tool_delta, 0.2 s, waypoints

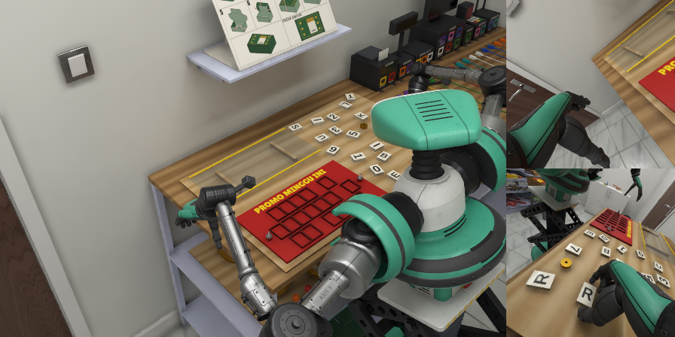R 522 1029 1472, 20 96 -20, -72 0 -69, 34, tips 15 13 125, 15 80 125, 6 44 74, -10 40 66, -22 39 60. L -165 917 914, 0 100 -1, 64 -1 -77, 96, tips 15 12 123, 21 -106 124, 4 -106 125, -13 -107 122, -28 -104 102. Base. Camera 1898, -3 62 79, 100 5 0

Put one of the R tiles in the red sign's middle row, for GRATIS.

R499500504500500500493t500505500i500495500m500500500r500500500l500500500 L500500500 B500500500
